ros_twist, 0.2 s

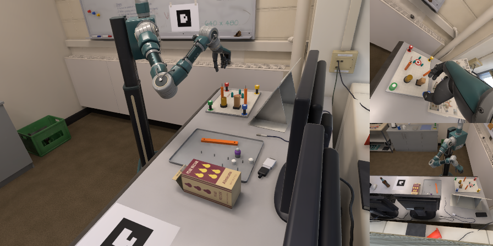R 429 -229 1025, 1 1 -100, 72 69 2, 42, tips 15 18 125, 23 75 125, 6 75 125, -10 40 66, -21 40 59. Base. Camera 174 -1490 1420, 2 87 -49, 99 -8 -10

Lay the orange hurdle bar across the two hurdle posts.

twist: {linear: {x: -0.059, y: -0.226, z: -0.063}, angular: {x: -0.03, y: 0.01, z: 0.33}}
gripper: {position: 0.042}
thumb: {thumb_x: 0.000, thumb_y: 0.000, thumb_z: 0.000}
index: {index_x: 0.000, index_y: 0.000, index_z: 0.000}
middle: {middle_x: 0.000, middle_y: 0.000, middle_z: 0.000}
ring: {ring_x: 0.000, ring_y: 0.000, ring_z: 0.000}
little: {little_x: 0.000, little_y: 0.000, little_z: 0.000}
cmd_vel: {linear: {x: 0.000, y: 0.000}, angular: {z: 0.00}}
